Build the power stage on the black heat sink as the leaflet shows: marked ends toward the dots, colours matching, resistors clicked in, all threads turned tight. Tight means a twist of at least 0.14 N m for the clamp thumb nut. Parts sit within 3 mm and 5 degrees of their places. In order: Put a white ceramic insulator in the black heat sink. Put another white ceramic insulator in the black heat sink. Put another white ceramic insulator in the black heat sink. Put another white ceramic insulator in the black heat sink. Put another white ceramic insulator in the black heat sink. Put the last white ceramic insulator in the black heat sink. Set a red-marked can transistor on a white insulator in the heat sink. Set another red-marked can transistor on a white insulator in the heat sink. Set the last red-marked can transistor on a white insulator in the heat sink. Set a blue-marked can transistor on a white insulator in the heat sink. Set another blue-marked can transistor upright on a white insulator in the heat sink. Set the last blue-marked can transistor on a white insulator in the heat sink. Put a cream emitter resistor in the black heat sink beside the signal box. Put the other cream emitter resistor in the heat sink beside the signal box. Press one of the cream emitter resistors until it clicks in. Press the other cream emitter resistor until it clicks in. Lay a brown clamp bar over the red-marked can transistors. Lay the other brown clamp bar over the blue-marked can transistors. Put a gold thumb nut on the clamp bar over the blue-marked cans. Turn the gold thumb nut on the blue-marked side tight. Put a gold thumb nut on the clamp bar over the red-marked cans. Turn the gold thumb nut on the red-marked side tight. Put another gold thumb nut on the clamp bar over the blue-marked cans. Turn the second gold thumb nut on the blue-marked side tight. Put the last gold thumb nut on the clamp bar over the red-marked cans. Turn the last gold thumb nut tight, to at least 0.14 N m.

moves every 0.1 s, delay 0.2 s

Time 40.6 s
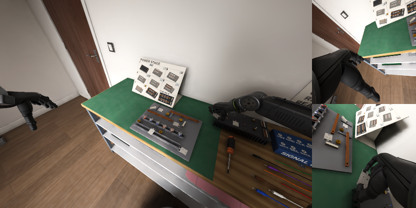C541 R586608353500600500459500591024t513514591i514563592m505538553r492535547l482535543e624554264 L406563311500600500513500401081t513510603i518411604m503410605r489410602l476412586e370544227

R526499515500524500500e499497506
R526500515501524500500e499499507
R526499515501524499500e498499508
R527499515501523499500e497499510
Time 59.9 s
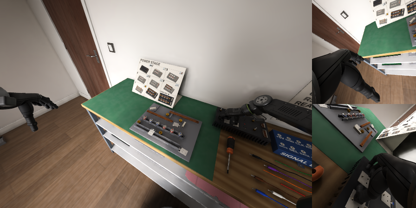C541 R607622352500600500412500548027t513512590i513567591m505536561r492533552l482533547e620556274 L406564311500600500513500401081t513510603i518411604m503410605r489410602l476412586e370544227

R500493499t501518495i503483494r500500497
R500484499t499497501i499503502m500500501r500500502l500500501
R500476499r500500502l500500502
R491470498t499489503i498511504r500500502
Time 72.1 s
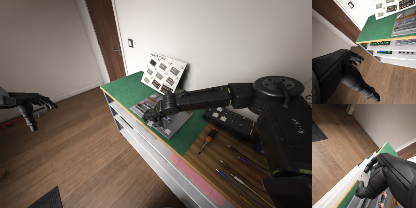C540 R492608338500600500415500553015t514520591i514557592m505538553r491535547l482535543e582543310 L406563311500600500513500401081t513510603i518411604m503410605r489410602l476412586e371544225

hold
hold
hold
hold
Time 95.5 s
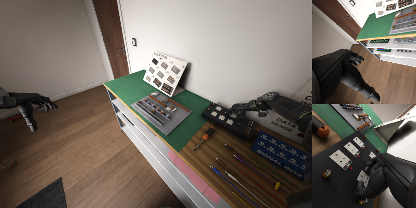C541 R623622364501600500428500570015t514520591i514557592m505538553r491536547l482535543e614558284 L406564311500600500513500401081t513510603i518411604m503410605r489410602l476412586e370544227

Rt500497500i500503500
Rt499496500i499504500
Rt499495500i499505500
Rt498495500i499505501
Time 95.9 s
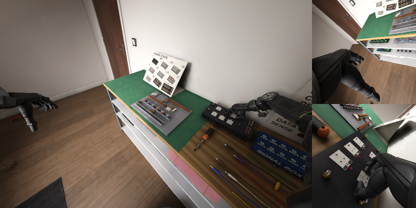C541 R623622364501600500428500570017t515518591i514558591m505538553r491536547l482535543e614559284 L406564311500600500513500401081t513510603i518411604m503410605r489410602l476412586e370544227

hold
Rt498496500
Ri500502501
Rt497497500
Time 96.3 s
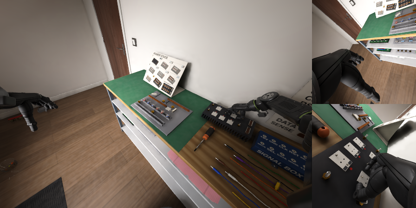C540 R623622364501600500428500570024t515514591i514562592m505538553r491536547l482535543e614558284 L406564311500600500513500401081t513510603i518411604m503410605r489410602l476412586e371544227

R501498499t498500500i500499500m500499510r500498508l501497507
R501494499t499506498i501494498m500499508r500498507l501497506
R501487499t500511497i502489496m500499504r500499504l501499503
R500479499t500502500i500502500m500500503r500500502l500500502
R496472497500497500500t500498501r500500502
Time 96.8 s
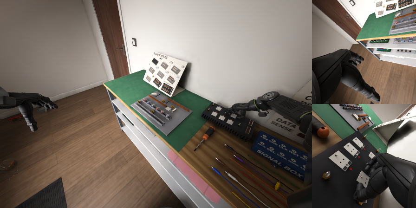C541 R623621364501600500428500570016t514519590i515557590m505537560r491534553l482533549e614558284 L406564311500600500513499401081t513510603i518411604m503410605r489410602l476412586e370544227

R489467495500493500500
R482470493500489501500
R476479492500486501500
R476488493500485501500
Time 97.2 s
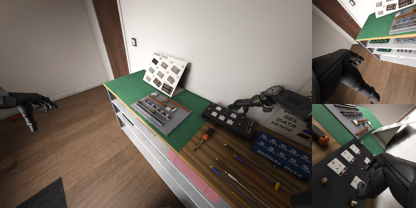C541 R621611363501600500424500565020t514517590i514563591m505537562r491534555l482533550e616554281 L406564311500600500513500401081t513510603i518411604m503410605r489410602l476412586e370544227

R480495494500488500500
R486498495499491500500
R491499496
R495499497500497501500
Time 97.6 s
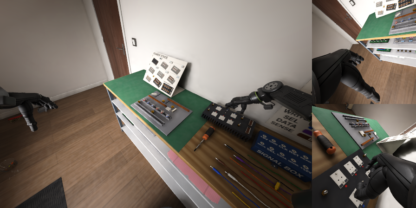C541 R614608361500600500415500553021t514517591i514563591m505537562r491534555l482533550e617553280 L406564311500600500513500401081t513510603i518411604m503410605r489410602l476412586e370544227

hold
R499499498500499500500
R499499499
hold
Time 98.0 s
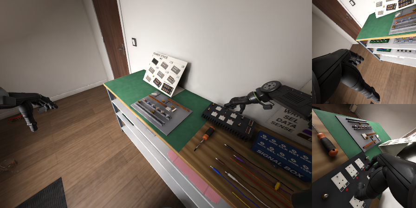C541 R613608361500600500414500551021t514517591i514563591m505537562r491534555l482533550e617553281 L406564311500600500513500401081t513510603i518411604m503410605r489410602l476412586e370544227

hold
hold
hold
R500495499e499494502 L500496498e500495500
R500489499e499487502 L500489499e500488500
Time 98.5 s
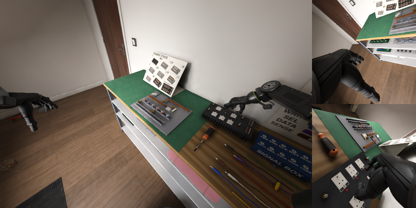C541 R612608361500600500414500551021t514517591i514563591m505537562r491534555l482533550e617553281 L406564311500600500513500401081t513510603i518411604m503410605r489410602l476412586e370544227

R500480499e499480502 L500480499e500480500
R500473499e500476501 L500473499e500475501
R500468498e500473500 L499468498e500471502
R500467498e500471500 L499468498e500470501
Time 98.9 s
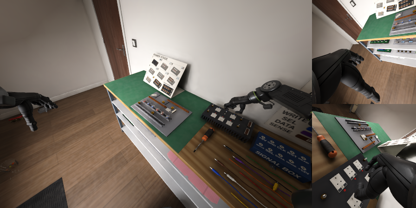C541 R613608361500600500414500551021t514517591i514563591m505537562r491534555l482533550e616552281 L406563311500600500513500401081t513510603i518411604m503410605r489410602l476412586e370543227

R499468499e499471501 L500469499e500469501
R499471499e499471502 L500471499e500470501
R499471499e499471502 L500471499e500470501
R500471499e499471501 L500472499e500471500
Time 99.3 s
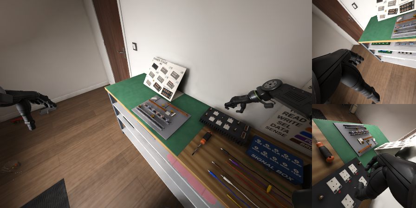C541 R613607361500600500414500550021t514517591i514563591m505537562r491534555l482533550e617552281 L406562311500600500513500401081t513510603i518411604m503410605r489410602l476412586e370543227

R500471499e499473501 L500472498e500472500
R500473499e499474501 L500473498e500473500
R500476498e499475501 L499476498e500474500
R499481499e499477502 L499482499e500478499
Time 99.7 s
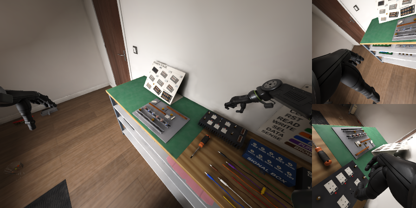C541 R613607361500600500414500551021t514517591i514563591m505537562r491534555l482533550e617552281 L406562311500600500513500401081t513510603i518411604m503410605r489410602l476412586e370543227

hold
L500495499
hold
R500498499
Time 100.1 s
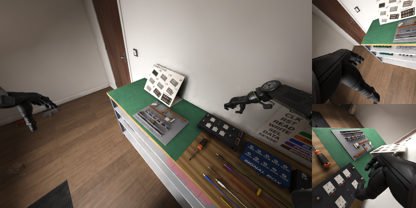C540 R613608361500600500414500551021t514517591i514563591m505537562r491534555l482533550e616552281 L406563311500600500513500401081t513510603i518411604m503410605r489410602l476412586e370543227

hold
hold
B502501500
B507505500
B515511500
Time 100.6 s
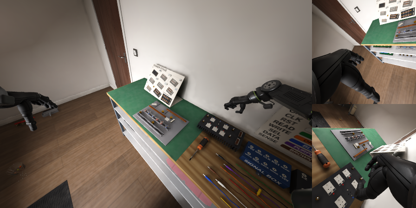C541 R613608361500600500414500551021t514517591i514563591m505537562r491534555l482533550e616552281 L406563311500600500513500401081t513510603i518411604m503410605r489410602l476412586e370543227

B523516500
B530521499
B536525499
B542529500
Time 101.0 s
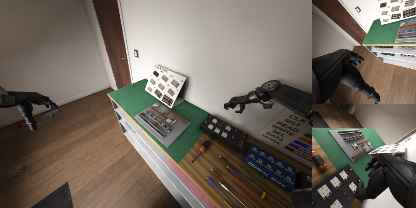C540 R612608361500600500414500551021t514517591i514563591m505537562r491534555l482533550e614552284 L405562311500600500513500401081t513510603i518411604m503410605r489410602l476412586e368543230

B547533500
B551536499
B553537499
B555538499
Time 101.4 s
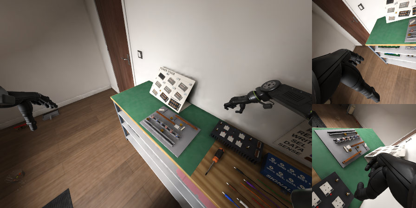C540 R612608361500600500414500551021t514517591i514563591m505537562r491534555l482533550e613552284 L406563311500600500513500401081t513510603i518411604m503410605r489410602l476412586e367543230

B556539499
B556539499
B554537500
B551535500
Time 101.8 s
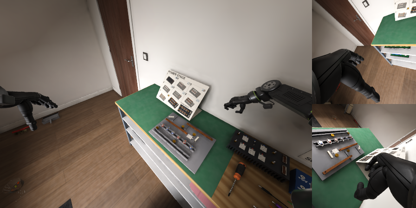C541 R613608361500600500414500551021t514517591i514563591m505537562r491534555l482533550e614552284 L406563311500600500513499401081t513510603i518411604m503410605r489410602l476412586e368543229

B547533500
B542530499
B537526499
B531522500
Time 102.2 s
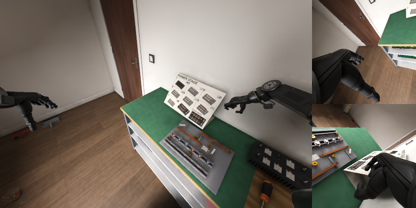C541 R613608360500600500414500551021t514517591i514563591m505537562r491534555l482533550e615552282 L406563311500600499513499401081t513510603i518411604m503410605r489410602l476412586e369543228

B524517500
B516511500
B508506500
hold
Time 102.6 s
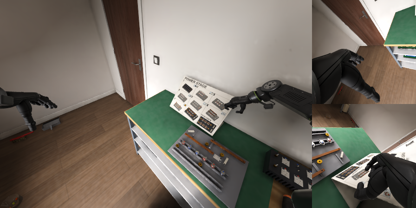C541 R613607360500600500414501551021t514517591i514563591m505537562r491534555l482533550e617552280 L406563310500600499513499401081t513510603i518411604m503410605r489410602l476412586e371543226

hold
hold
hold
hold
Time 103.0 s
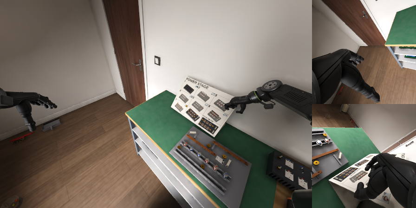C540 R613607361500600500414500551021t514517591i514563591m505537562r491534555l482533550e616552281 L406562311500600500513500401081t513510603i518411604m503410605r489410602l476412586e370543227

hold
hold
hold
hold
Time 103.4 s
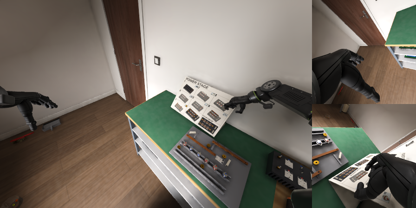C541 R613608361500600500414500550021t514517591i514563591m505537562r491534555l482533550e617552281 L406563311500600499513499401081t513510603i518411604m503410605r489410602l476412586e371543226

hold
hold
R497502495500496500500i500499500
R495505489500492500500
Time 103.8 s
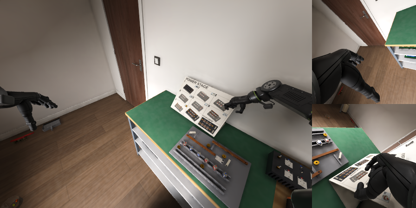C541 R613608361500600500414500551021t514517591i514563591m505537562r491534555l482533550e616552281 L406563311500600500513500401081t513510603i518411604m503410605r489410602l476412586e370543227

R492510481500487500500
R490513476500482500500
R489516473500479500500
R487517472500477500500
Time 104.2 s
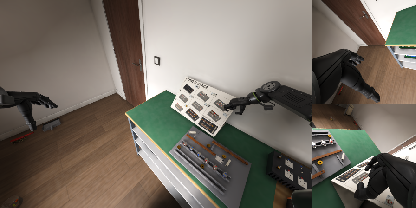C541 R611610357500600500409500542020t514517591i514562591m505537562r491534555l482533550e618553279 L406563311500600500513500401081t513510603i518411604m503410605r489410602l476412586e370543227

R487517471500477500500
R486518470500477500500
R487518470500477501500
R487518470499476501500
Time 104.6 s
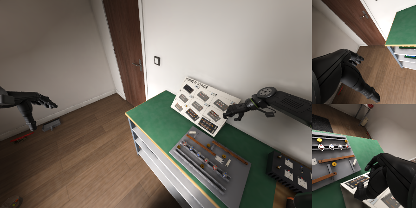C541 R607616348501600500401501516020t514517591i514562591m505537562r491534555l482533550e619555276 L406563311500600500513500401081t513510603i518411604m503410605r489410602l476412586e370543227

R487518471499476501500
R486518471499476500500
R487518471500477500500
R487518470500477500500
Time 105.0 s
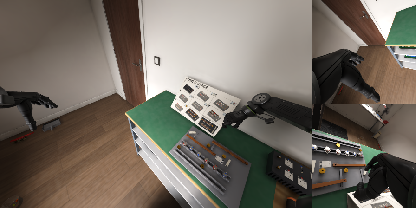C541 R602622338500600500401500489020t514517591i514562591m505537562r491534555l482533550e620556274 L406563311500600500513500401081t513510603i518411604m503410605r489410602l476412586e370543227

R487517470500477500500e502500497
R487517470500476500500
R487517471500476500500
R487519471499476500500
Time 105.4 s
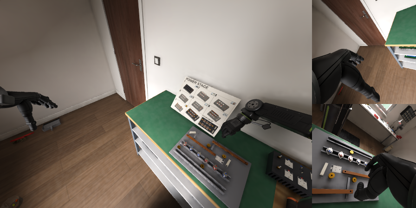C541 R598629329500600500407500462020t514517591i514562591m505537562r491534555l482533550e621557272 L406563311500600500513500401081t513510603i518411604m503410605r489410602l476412586e370543227

R487524471499477500500
R487531472500478500500
R490541478500483500500
R493547486500489501500
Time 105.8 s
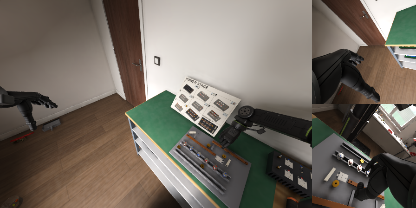C541 R594636319500600500422500438020t514517591i514562591m505537562r491534555l482533550e621558272 L406563311500600500513500401081t513510603i518411604m503410605r489410602l476412586e370543227

R497543493
R499533496500498500500e490510516
R500521498
R500512498
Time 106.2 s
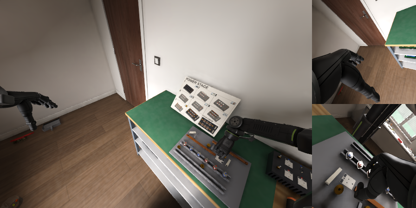C541 R591651315500600500430499428020t514517591i514562591m505537562r491534555l482533550e618563278 L406563311500600500513500401081t513510603i518411604m503410605r489410602l476412586e370543227

R500506499
hold
hold
R500500499
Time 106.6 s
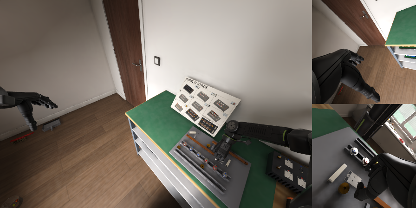C541 R591656314500600500430500428020t514517591i514562591m505537562r491534555l482533550e617564279 L406563311500600500513500401081t513510603i518411604m503410605r489410602l476412586e370543227

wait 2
R500499499
hold
R501502500500499500500
R502508500500497500500
R503513500
